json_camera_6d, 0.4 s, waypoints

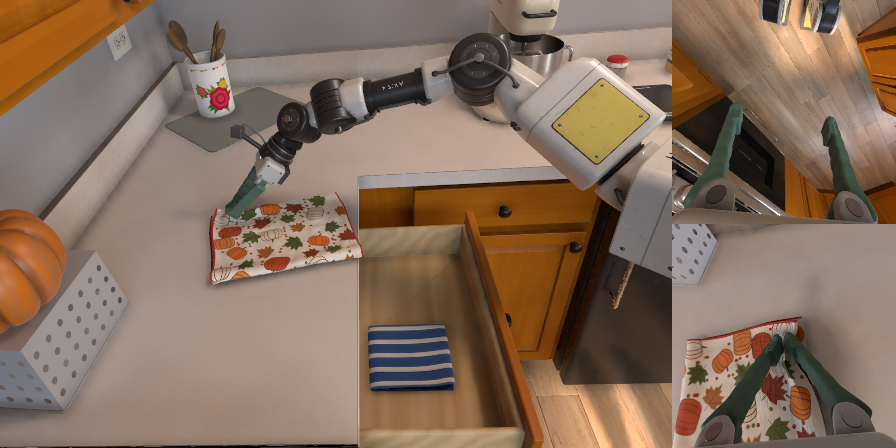R -226 -32 1074, -62 69 37, -15 -56 81, 3. L 498 369 536, 9 79 61, 68 40 -61, 124. Camera 1561, -8 -79 -61
{"right": {"position": [-0.226, -0.032, 1.074], "rotation": [-0.769, -0.452, -0.453, -0.148, -0.563, 0.813], "gripper": 0.003}, "left": {"position": [0.498, 0.369, 0.536], "rotation": [0.729, -0.467, 0.501, 0.679, 0.401, -0.615], "gripper": 0.124}}

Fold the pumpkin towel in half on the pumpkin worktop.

{"right": {"position": [-0.229, -0.045, 0.990], "rotation": [-0.775, -0.442, -0.452, -0.127, -0.591, 0.797], "gripper": 0.000}, "left": {"position": [0.499, 0.369, 0.535], "rotation": [0.729, -0.466, 0.501, 0.679, 0.401, -0.614], "gripper": 0.124}}
